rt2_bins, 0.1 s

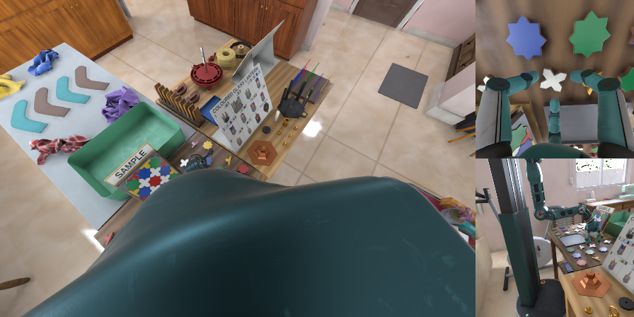R 412 39 39, 0 0 -100, -100 7 0, 60, tips 0 -39 152, 33 19 152, -33 19 152. Base. Camera 84 -24 850, 37 -16 -91, -40 -92 0

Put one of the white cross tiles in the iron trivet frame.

0 128 128 128 128 128 128 151 128 128 128 128 128 128 128 128 128 128 128 128
